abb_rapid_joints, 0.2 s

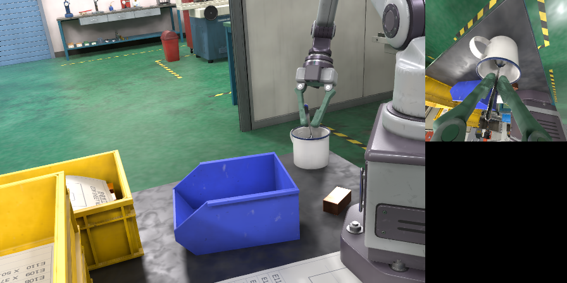R joints 61 58 92 19 57 -162, 234 -296 883, 4 49 -87, -100 5 -1, 5. Camera 24 579 1208, 44 -82 -37, -90 -43 -11
MoveAbsJ [60.8,57.9,91.6,18.9,57.2,-162.1], vmax, fine, tool0;
g_MoveTo 5.0;

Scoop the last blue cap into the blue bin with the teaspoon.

MoveAbsJ [61.8,61.6,86.6,20.5,65.0,-163.3], vmax, fine, tool0;
g_MoveTo 0.0;
